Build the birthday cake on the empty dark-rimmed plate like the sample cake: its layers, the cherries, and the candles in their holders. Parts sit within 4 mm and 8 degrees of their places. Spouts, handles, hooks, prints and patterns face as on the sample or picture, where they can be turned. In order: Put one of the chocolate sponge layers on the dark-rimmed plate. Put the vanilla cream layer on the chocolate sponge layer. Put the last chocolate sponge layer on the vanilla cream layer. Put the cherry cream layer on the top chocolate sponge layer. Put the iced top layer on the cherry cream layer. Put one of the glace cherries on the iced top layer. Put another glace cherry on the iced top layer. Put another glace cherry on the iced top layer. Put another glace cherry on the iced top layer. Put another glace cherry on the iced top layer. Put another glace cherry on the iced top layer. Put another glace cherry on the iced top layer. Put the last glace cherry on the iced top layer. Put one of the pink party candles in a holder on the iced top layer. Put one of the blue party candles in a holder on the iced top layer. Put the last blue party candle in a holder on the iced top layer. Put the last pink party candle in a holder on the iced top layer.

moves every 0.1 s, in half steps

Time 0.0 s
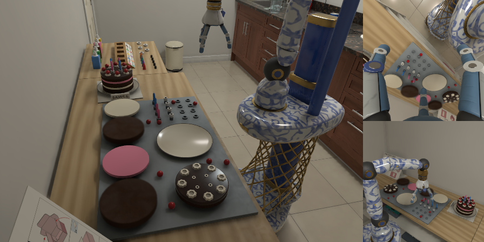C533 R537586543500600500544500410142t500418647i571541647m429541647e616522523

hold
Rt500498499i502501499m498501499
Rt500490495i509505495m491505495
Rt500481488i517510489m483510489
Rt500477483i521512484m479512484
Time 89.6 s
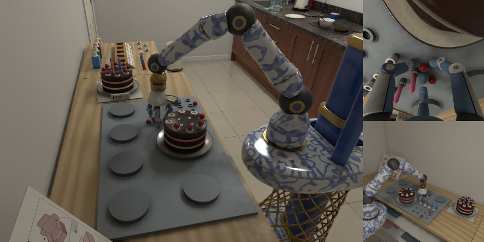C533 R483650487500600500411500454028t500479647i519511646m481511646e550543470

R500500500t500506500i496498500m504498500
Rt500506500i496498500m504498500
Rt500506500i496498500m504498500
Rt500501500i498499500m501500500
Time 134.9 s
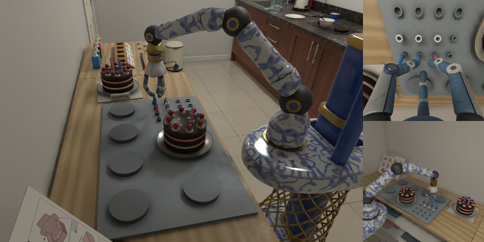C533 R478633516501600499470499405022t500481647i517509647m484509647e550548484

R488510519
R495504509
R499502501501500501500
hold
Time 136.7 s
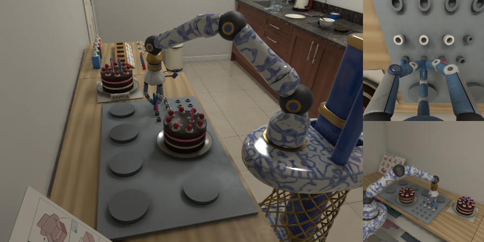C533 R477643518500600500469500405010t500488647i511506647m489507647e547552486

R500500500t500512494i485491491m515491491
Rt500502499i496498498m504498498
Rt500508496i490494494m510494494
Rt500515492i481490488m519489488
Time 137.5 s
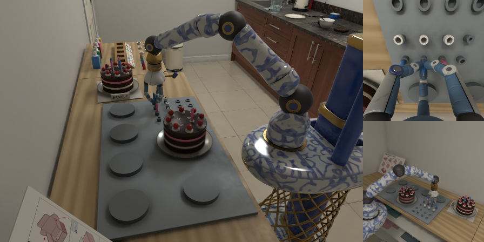C533 R477643518500600500469500405004t500490645i509505645m492505645e547552486

R500482500t500514492i481490488m519489487
R506474500i482490488m518490487
R514468502t500513493i482491489m517490489
R530468506i483491489
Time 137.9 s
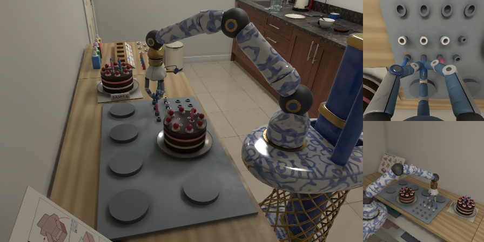C533 R479637519500600500469500405004t500490645i509505645m491505646e549549485

R546474510t500512493m517491489
R548482510m516491489
R543488507t500512494i484492490m516491490
R528492505
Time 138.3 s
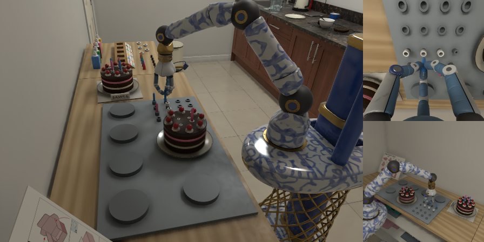C533 R489633521499600500469500405004t500490646i509505645m491505646e556542484

R517496505
R509498503
Rt500511494i485493491m514492491
Rt500510494i486493492
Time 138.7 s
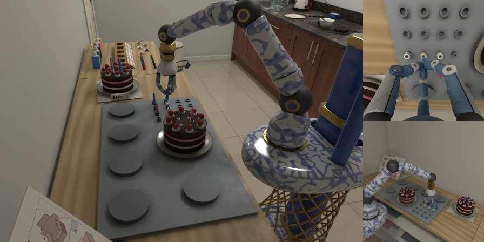C533 R490633521500600500469500405004t500490646i509505645m491505646e558541484

hold
Rt500510495i487493492m513493492
hold
Rt500511494i485493491m515492491
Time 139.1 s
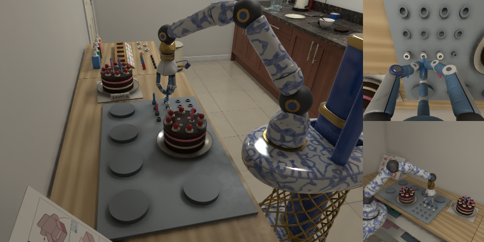C533 R490633521500600500469500405005t500490646i509505646m491505646e558541484

hold
hold
R500510500t500510495i486493492m514492492
R500518500499500501500
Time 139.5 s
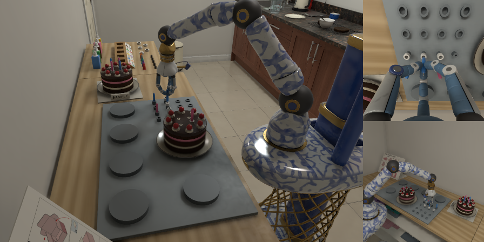C533 R490634521500600500469500405005t500490646i509505646m491505646e558542484

R500522500
R500524500
R500522500t500509495i487494493m513493492
R500518500
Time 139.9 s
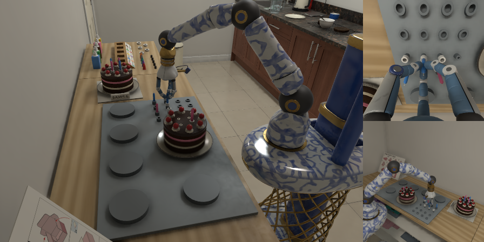C533 R490638521499600500469499405004t500490646i509505646m491505646e557543485

R500512500i488494493m512493492
Ri487494493
Rt500510495i486493492m514492491
Rt500512494i484492490m516491490
Rt500511494
R500498500t500509496i487494493m513493493
R501486499t500507496i489495494m511494494
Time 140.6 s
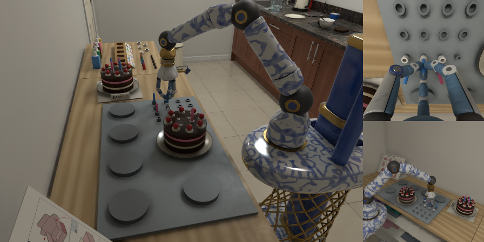C533 R490638521499600500469499405004t500490646i509505645m491505646e557543485

R501474496t500506497i491496495m510495495
R505464489i492497496m509495495
R512458470t500505497m508496495
R518454449t500505498i493497497m508496496
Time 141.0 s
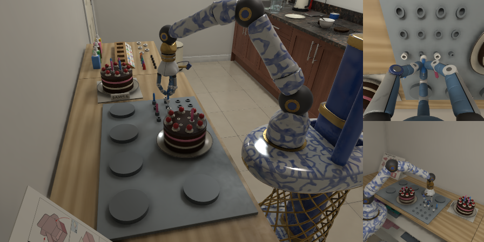C533 R491631518499600500469499405005t500490646i510505646m491505646e560539482

R526450431t500504498m507496496
R530448424
R530448418m507497497
R533450416
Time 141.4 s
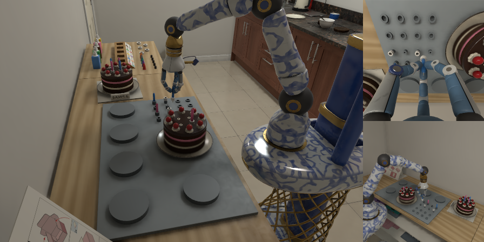C533 R498620501498600500469500405006t500489646i510505646m491505646e570530473

R533454416
R533456413i494498497
R533462413
R534468414
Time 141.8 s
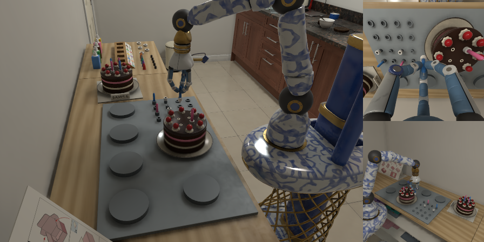C533 R504611485498600500469500405006t500489646i510506646m491506646e582525464

R532476420t500504498m506496496
R526488429501498499500
R520504444
R516516460499500499500
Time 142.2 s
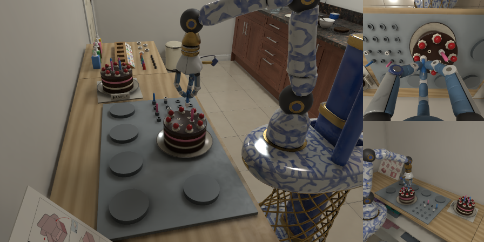C533 R511608467499600501470501405006t500489646i510506646m491505646e590523459

R508520477
R503518491
R500512497
hold
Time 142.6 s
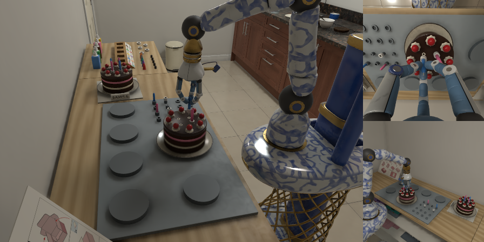C533 R512612463499600500469500405006t500489646i510506646m491505646e590523458

hold
hold
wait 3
R501506501i494497497m507497497
R501514501499500499500
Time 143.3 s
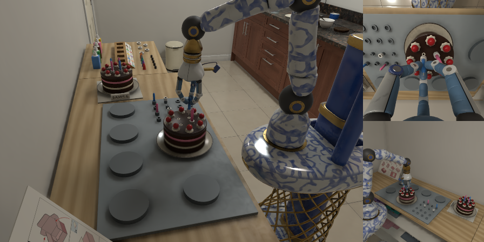C533 R512612463499600500469500405006t500489646i510506646m491505646e590523458

R500518503
R499520501
R500518500
R501516499
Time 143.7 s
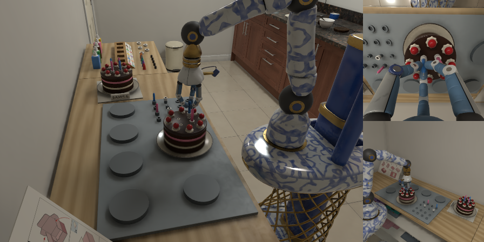C533 R512616464500600499469499405006t500489646i510506646m491506646e588523459

R500516500
R500514500
R500510500
hold
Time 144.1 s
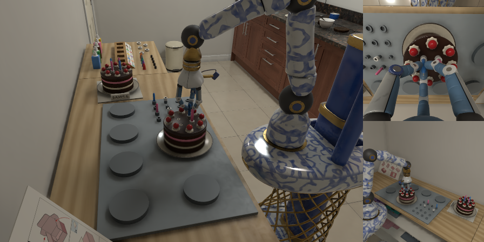C533 R512619464500600500469499405006t500489646i510505646m491506646e587523459

hold
hold
R500500500t500503499m506498497
R500496500t500502499i496499498m504498498
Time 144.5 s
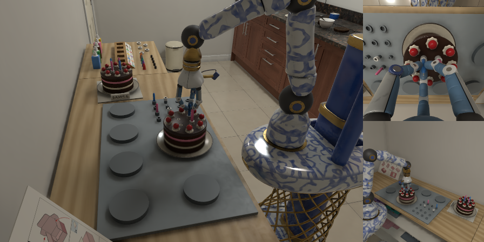C533 R512619463500600500469499405006t500489646i510505646m491506646e587523459

Rt500501500i497499499m503499499
Rt500501500i498499499m502499499
Ri499500500m501500500
Rt500500499i500500499m500500499
Rt500499500i501500500m499500500
Rt500498500i501501500m498501500
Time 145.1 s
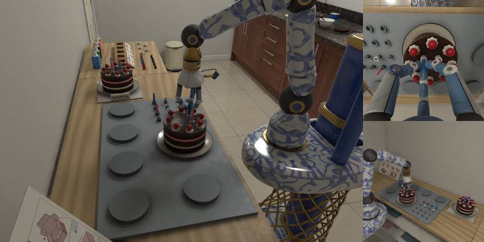C533 R512618463500600500469499405009t500488646i511506646m490506646e588523459

Rt500497500i502501500m498501500
Rt500496500i503502500m497502500
Rm497502500
Rt500497500i502501500
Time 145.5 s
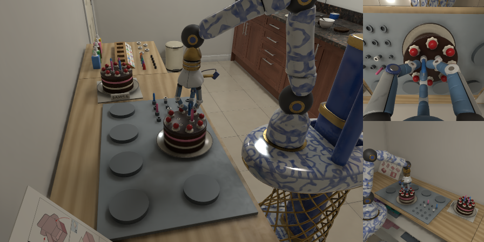C533 R512618463500600500469499405015t500484646i514508646m487508646e588523459

Ri502501500m498501500
hold
hold
hold
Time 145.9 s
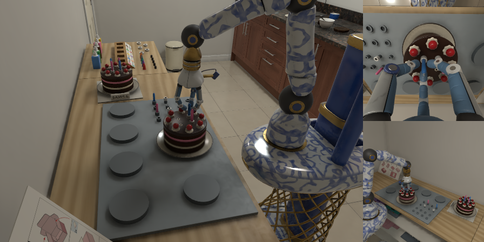C533 R512618463500600500469499405019t500482646i515509646m485509646e588523459

hold
hold
hold
hold
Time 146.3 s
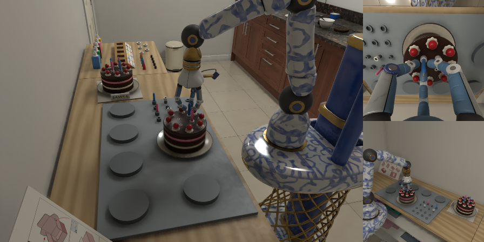C533 R512618463500600500469499405019t500482646i515509646m485509646e588523459

hold
hold
hold
hold
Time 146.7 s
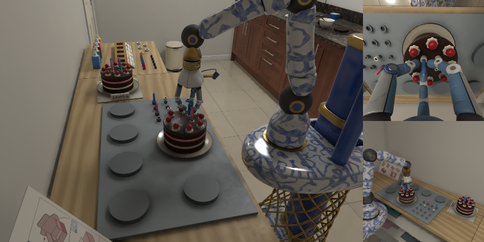C533 R512618463500600500469499405019t500482646i515509646m485509646e588523459

hold
hold
hold
hold
Rt500504500i496498500m504498500
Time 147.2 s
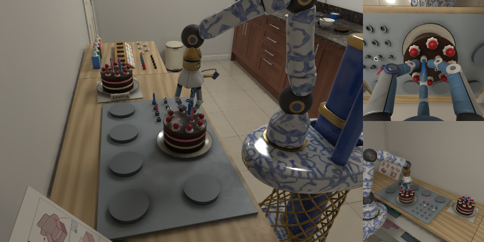C533 R512618463500600500469499405019t500482646i515509646m485509646e588523459

hold
Rt500504500m504497500
Rt500504500i496498500m504497500
Rt500504500i496498500m504497500
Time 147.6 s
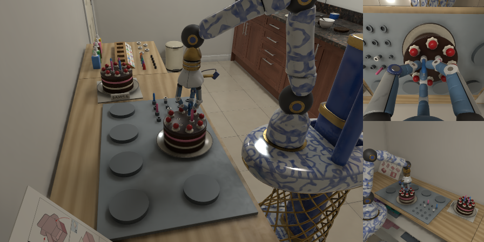C533 R512618463500600500469499405010t500487646i511507646m489506647e588523459

Rt500504500i496498500m504497500
Rt500501500i498499499m502499499
Rt500502498i496498497m504498497
hold
Ri497498498
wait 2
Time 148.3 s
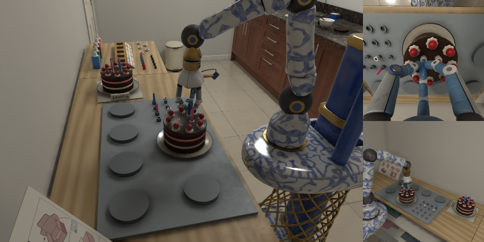C533 R512618463500600500469499405007t500489646i510506646m490505647e588523459

Rt500501500i497499499m503499499
Ri498499499
Rm502499499
Ri499500499
Rt500501500i499500500m501500500
Rt500499500i501500500m499500500
Rt500498500i501500500m499501500
Rt500497500i502501500m498501500
Rt500497500i502501500m498501500
Rt500496500i503502500m496503500
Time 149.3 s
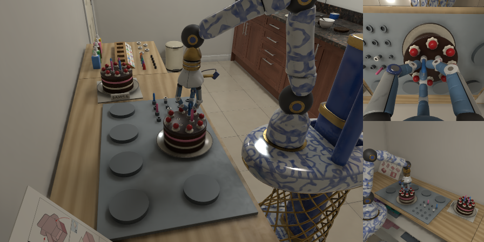C533 R512618463500600500469499405012t500486646i513507647m488507647e588523459

Ri503502500
Rt500498500
Rt500499500
hold
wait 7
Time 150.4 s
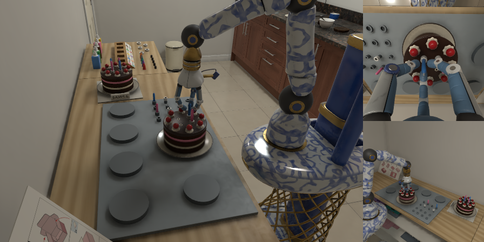C533 R512618463500600500469499405019t500482646i516509647m485509647e588523459

R500488500
R500476500t500499500i501501500m499500500
R500464503
R495458509t500499500
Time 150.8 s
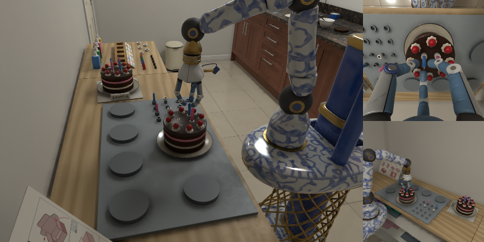C533 R512612464499600500469499405021t500482646i516509647m484509647e589523459

R488468522
R478480537
R466494556
R457508572
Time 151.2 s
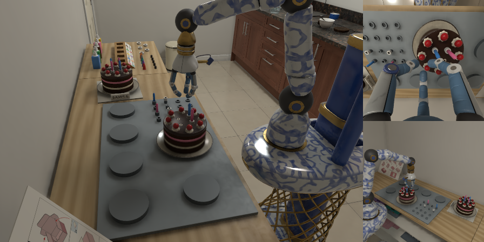C533 R506609474500600499469499405022t500481646i517510647m484509647e586524461

R453520582
R453526585
R450530585
R451534583
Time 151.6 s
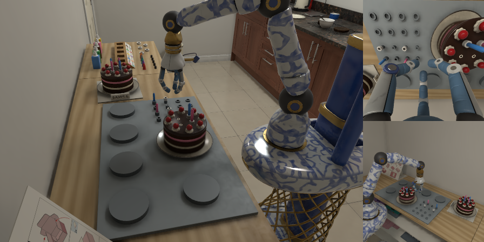C533 R495615493500600499469499405022t500481646i517510647m484509647e572529468

R451536583
R451538583
R451540583
R453540582
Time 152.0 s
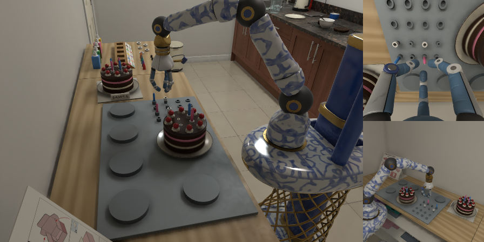C533 R485623511501600499470500405022t500481646i517510647m484509647e559539478

R453540579
R457540575
R464536562
R470528549
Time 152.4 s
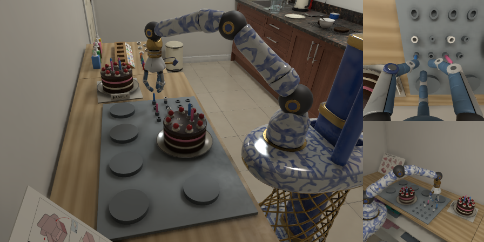C533 R476632526501600499470500405022t500481646i517510647m484509647e548552488

R480518533
R489510520
R495504509
hold
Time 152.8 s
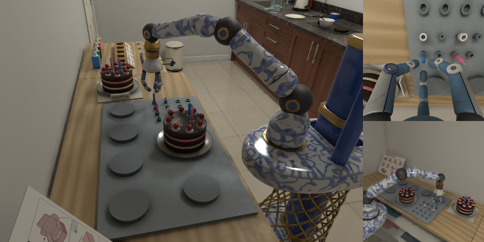C533 R474634530500600500470500405022t500481646i517510647m484509647e545558491

hold
hold
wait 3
R501508501
R501518501
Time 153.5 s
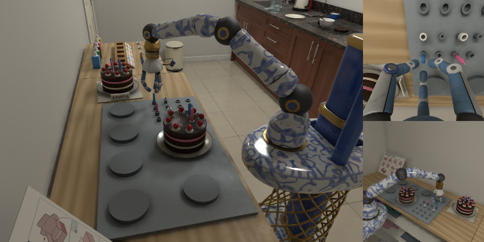C533 R474635530500600500470500405022t500481646i517510647m484509647e545558491

R500528503
R501536501
R501530501
R500518500t500502500i498499500m503498500
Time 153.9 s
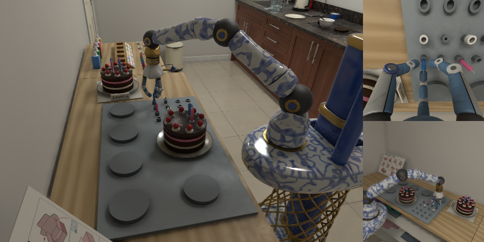C533 R474641531500600500470500405022t500481646i517510647m484509647e544559492

R500510500t500505500i496497500m505497500
Rm505497500
Rt500505500i495497500m505498499
R500500500t500501500i498499499m502499499
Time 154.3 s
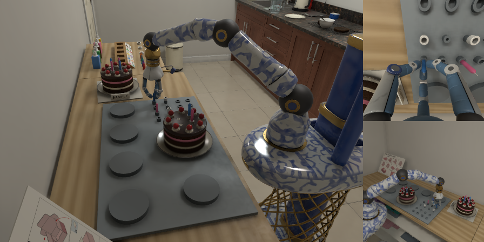C533 R474643531500600500470500405011t500487646i513507647m489506647e544560492

Rt500508496i490494494m511494494
Rt500515492i481489488m520489487
Rt500519489i476487483m524486482
Rt500520488i475486481m525486480
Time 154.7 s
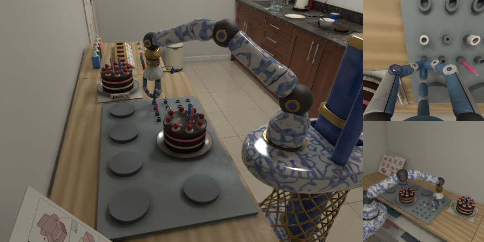C533 R474643531500600500470500405004t500490645i510505645m492504645e544560492

Ri476487482m524486481
Rt500518489m524486482
Ri477487483m523487482
R500498500t500517490i477488484m522487483
R500490500
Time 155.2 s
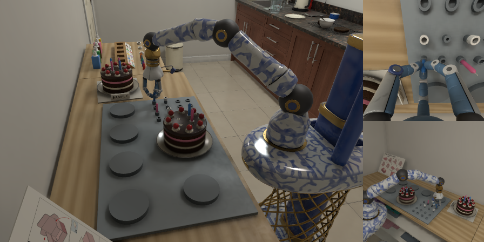C533 R474642531500600500470500405004t500490645i509505645m492504645e544560492

R501482499
R506474500
R511468503i478488484m522488484
R530470506
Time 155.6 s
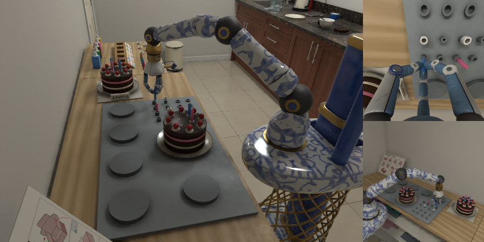C533 R476637531500600500470500405004t500490645i509505645m492504645e545557492

R547474509i478488485
R550482508t500516491
R541488509
R527492506
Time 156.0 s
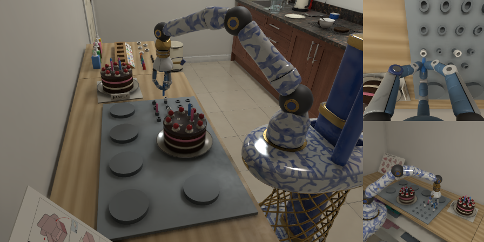C533 R485633533499600500470500405004t500490645i510505645m492504645e553549491

R518496504i479488485m521488485
hold
hold
R500500500
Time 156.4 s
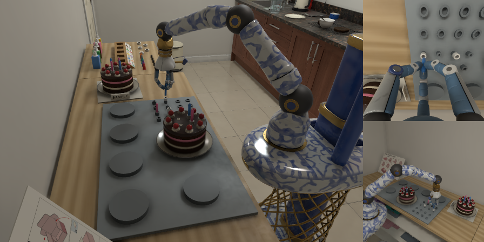C533 R488633533500600500469500405004t500490645i510505645m492504645e554548491

Ri479489486m520489486
hold
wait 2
R500508500501500499500
R499518501
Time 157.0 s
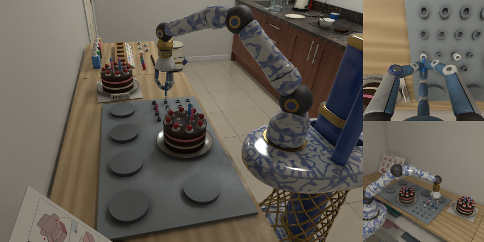C533 R488634533500600500470500405004t500490645i510505645m492504645e554548491

R499524501501500499500t500515491i480489486
R500524500
R500518500
R500516500
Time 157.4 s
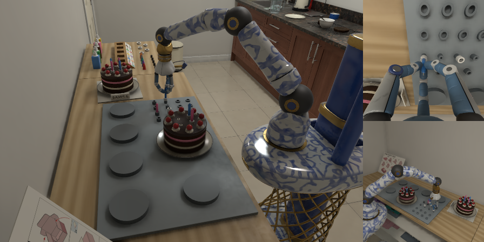C533 R487638533501600501470501405004t500490645i510505645m492504645e553549491

R500514500i479488485m521488485
hold
hold
Rt500516490i478488484m522488484
R501502501t500513493i482490488m518490488
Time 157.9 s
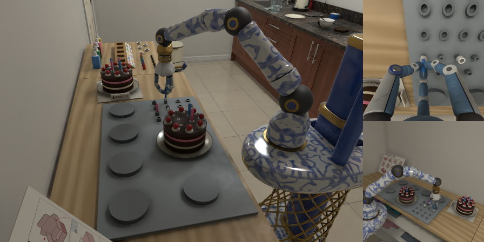C533 R487639533501600501470501405004t500490645i509505645m492504645e552550491

R501492501t500510495i486493492m514492491
R501476499t500508496i488494493m512494493
R501458493t500507497i490495495m510495495
R504450482t500506497i491496495m509496495
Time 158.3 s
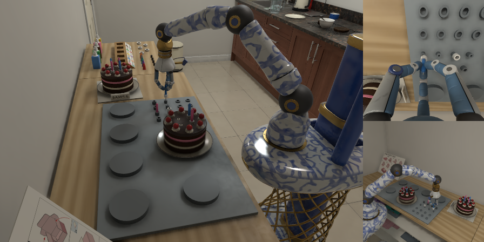C533 R488632532501600501469501405005t500489646i510505646m492505646e554548490

R507450463i492496496m508496496
R513450443t500505497i493496496
R515452423m507497496
R519454410t500504498i493497497
